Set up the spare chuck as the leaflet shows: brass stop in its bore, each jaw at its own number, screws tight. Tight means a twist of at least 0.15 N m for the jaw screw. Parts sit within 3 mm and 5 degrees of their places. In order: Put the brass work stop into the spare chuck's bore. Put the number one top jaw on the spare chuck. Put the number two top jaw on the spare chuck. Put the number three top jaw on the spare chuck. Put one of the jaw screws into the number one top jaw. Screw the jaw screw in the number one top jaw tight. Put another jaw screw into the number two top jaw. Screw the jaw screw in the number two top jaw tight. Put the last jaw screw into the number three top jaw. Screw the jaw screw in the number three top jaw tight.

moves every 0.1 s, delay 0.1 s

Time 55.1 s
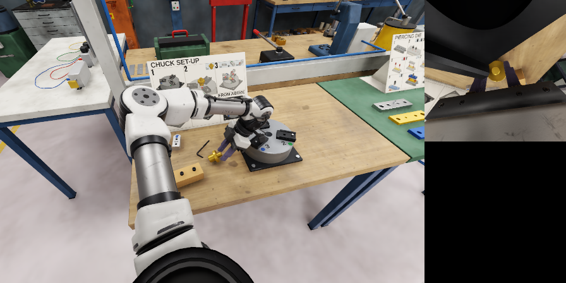C546 R509640363450586489520500402037e464561328 E486546

hold
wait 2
R500500500500500500464
hold
hold
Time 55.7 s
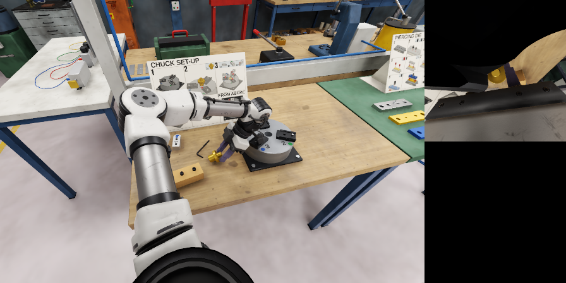C546 R509641363450586489520500402037e463562328 E486546

hold
hold
hold
R500497500
R500492500
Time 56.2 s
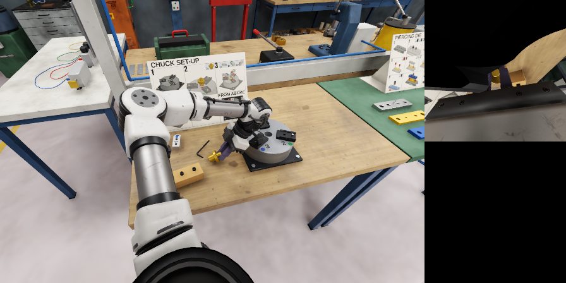C546 R509641363450586489520500402017e463562328 E486546

R503482501503500497500e496486495
R507470503507499492500e489479490
R514460507513496484500e477478483
R524458511520493475500e466483477
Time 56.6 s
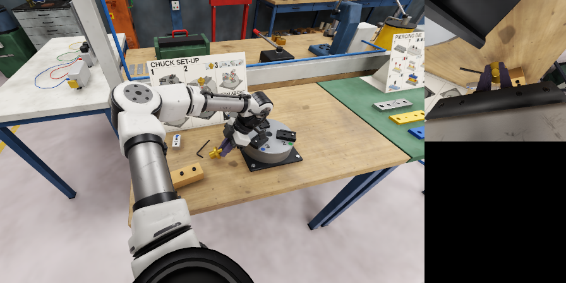C546 R512630364461592498523507403017e457554323 E486546

R534459515523490471500e467489478
R542458517521488471500e477494484
R549459519517486472500e491500494
R554463521513486473500e502505503
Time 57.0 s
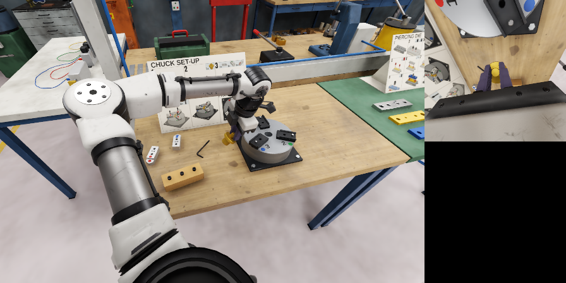C546 R526614370496598521542521412017e448552317 E486546

R558471521510486473500e508511509
R559481522508487471500e508518511
R551496519506490472500e504526510
R538511514506494477500
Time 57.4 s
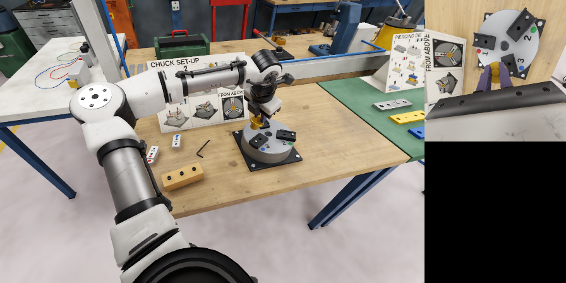C546 R550604379529589536565509424017e451559321 E486546

R523519508504497485500
R511518503502498492500
R504512501501499497500
hold
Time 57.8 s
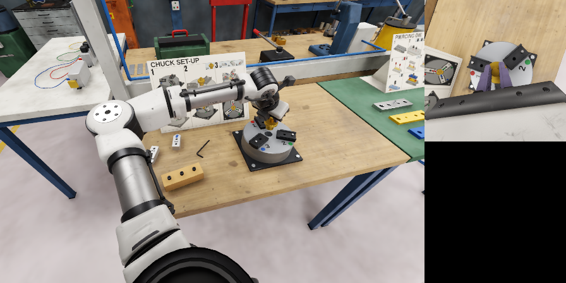C546 R558611382543580541569500428017e450567322 E486546

hold
R500499499
hold
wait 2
R500501500
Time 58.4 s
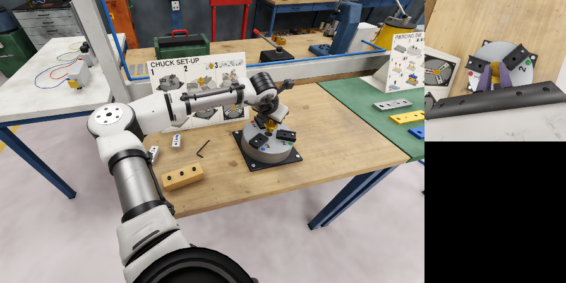C546 R559611381543580541569500428017e450568322 E486546

R500503500
R500505500
R500505500
R500505499
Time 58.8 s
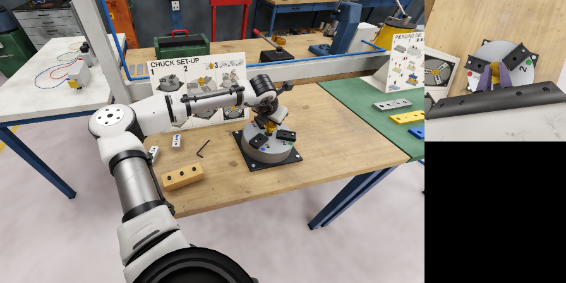C546 R559614382543580541569500428017e450569322 E486546

R500505499
R500505499
R500505500e500500500
R500504500e500499500
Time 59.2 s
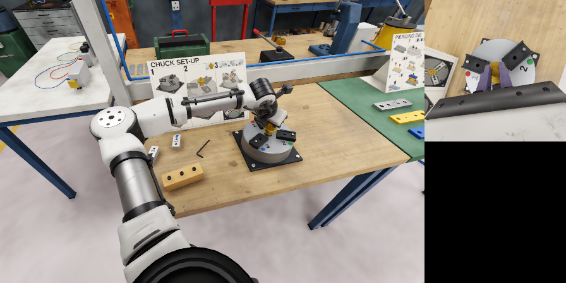C546 R559616381543580541569500428017e450570322 E486546

R500504500e500500500
R500504500
R500505500
R500505499
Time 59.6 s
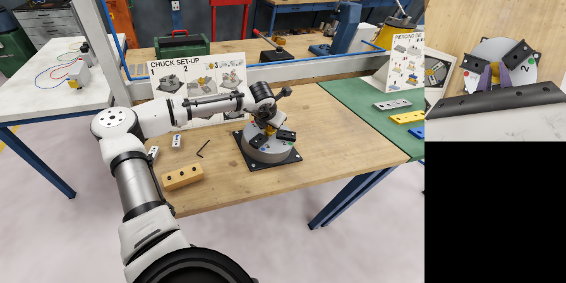C546 R559619382543580541569500428017e450571323 E486546

R500504499
R500504499
R500504499
R500505499
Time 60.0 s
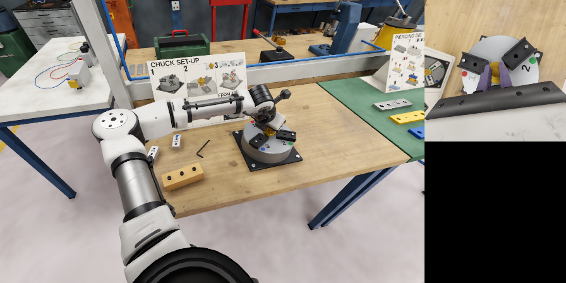C546 R559620382543580542569500428017e450572323 E486546

R500504499
R500504499
R500505499
R500505499
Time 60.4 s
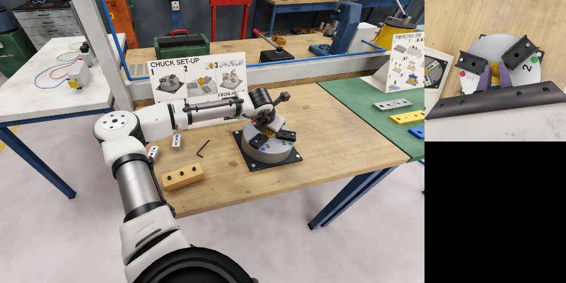C546 R559622382543580542569500428017e450573323 E486546

R500499500500500500500
R500499499
hold
hold
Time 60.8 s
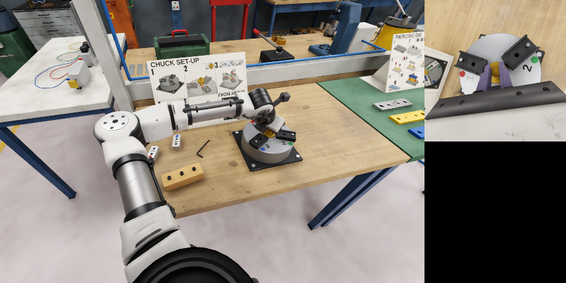C546 R559622382543580542569500428017e450573323 E486546

hold
hold
R500500499500500500512
hold
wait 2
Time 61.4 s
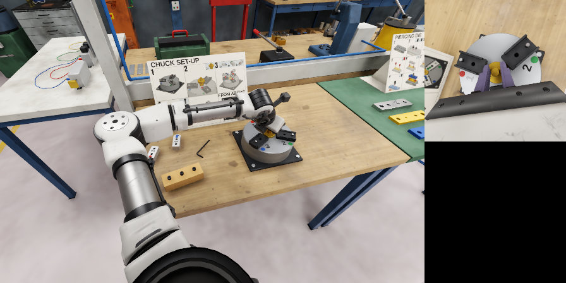C546 R559622381543580542569500428029e450573323 E486546

hold
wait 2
R498496499
R494492496
R486487492
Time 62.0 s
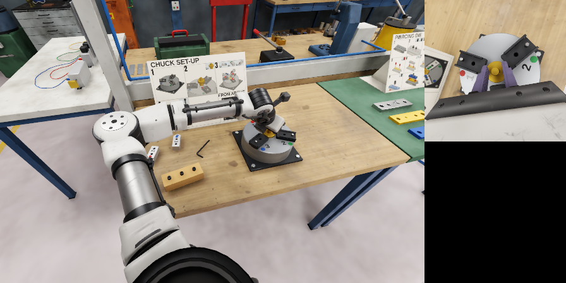C546 R558621381543580542569500428029e449573322 E486546

R476484490499499501519
R459487489497496505500e477482481
R445493489494492510500e476476478
R438498489493489514500e479474478
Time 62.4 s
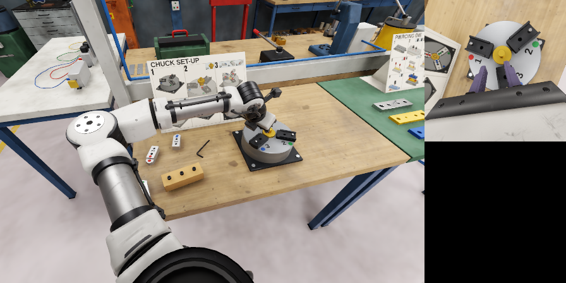C546 R542616376535584541574503432048e439566314 E486546

R436500490493487515500e483474479
R435502490494486514500e483477477
R435503491495486512500e482481475
R436504491497486509500e478488471
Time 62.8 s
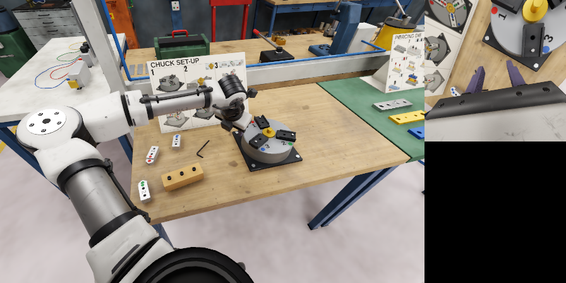C546 R511617372507592538585514449048e431557304 E486546

R436504492498487505500e475495467
R437505492499487502500e474498463
R437506492499488501500e475502462
R438507492500489499500e476507460
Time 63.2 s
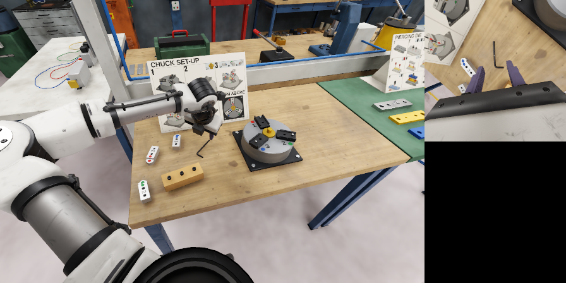C546 R488619369499593537592516463048e420556289 E486546

R439509492500489496500e476512457
R440511492500489493500e477516454
R442512493500490492500e481519457
R445514493501491492500e485521460
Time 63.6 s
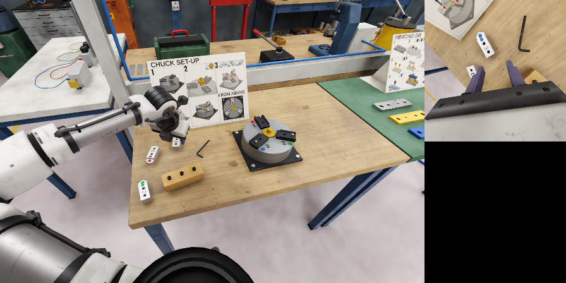C546 R463623366501593537597508478048e411563270 E486546

R449515494501493493500e489521466
R459517495500495495500e492518473
R470518496e495514482
R482516497500499499500
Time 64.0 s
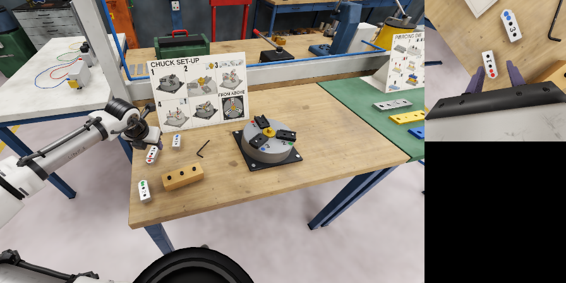C546 R445630364506592538599500485048e407570259 E486546

R491512499
R497507500
hold
R500500500
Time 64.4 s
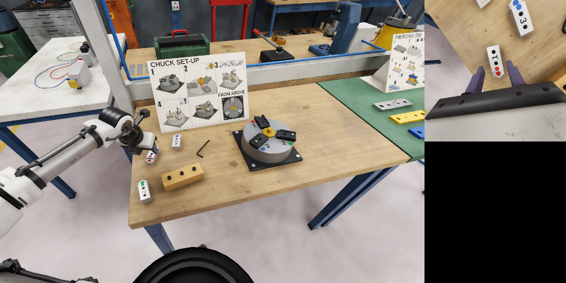C546 R442633364506592538599500486048e407573257 E486546

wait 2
R501506503
R502512506
R502517508500500501500
R502518508
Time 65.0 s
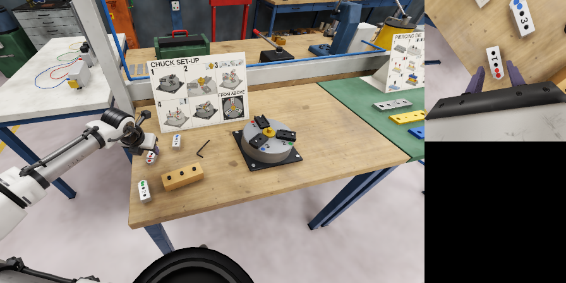C546 R443637366505592538599500486048e407575260 E486546

R502514507
R501509504e501501505
R500505502
hold
